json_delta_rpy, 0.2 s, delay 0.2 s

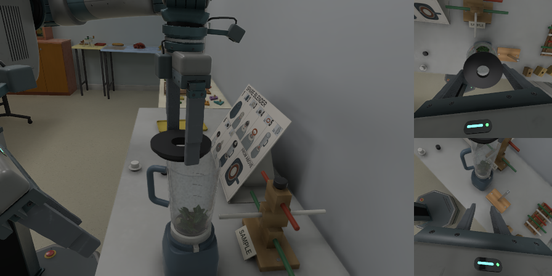R 512 -348 273, 28 42 -87, 83 -56 0, 44. L 605 -153 331, -1 0 -100, 50 -86 -1, 111. Base. Camera 709 -597 550, -11 90 -42, 99 15 6

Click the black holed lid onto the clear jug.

{"left": {"position": {"x": 1.1, "y": 0.3, "z": -1.7}, "grip": 0.77}}
